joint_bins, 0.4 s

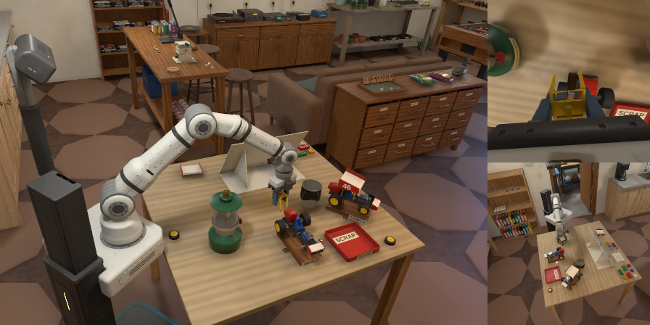R joints 41 42 81 0 58 -110, 533 -407 182, -2 1 -100, 94 -34 -2, 44. Torso joints 533. Base. Camera -616 -899 1148, 73 43 -54, 53 -85 5

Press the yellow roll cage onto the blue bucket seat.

150 155 75 131 150 143 80 128 128 128 128
